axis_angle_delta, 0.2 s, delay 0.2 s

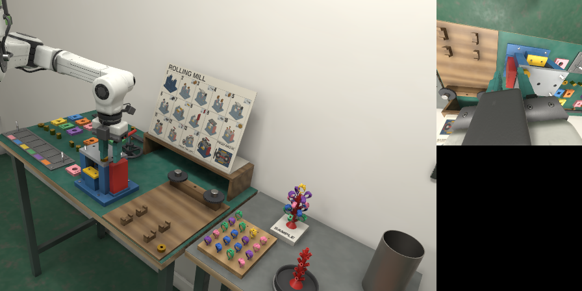R 642 9 181, 0 2 -100, -46 89 2, 36. Base. Camera 180 -851 741, 66 59 -46, 71 -70 12

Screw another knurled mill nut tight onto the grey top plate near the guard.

position: 0.0 -8.6 -1.3; rotation: -0.02 -0.02 1.00 33.7; gripper: 3.8
base: 0.0 0.0 0.0
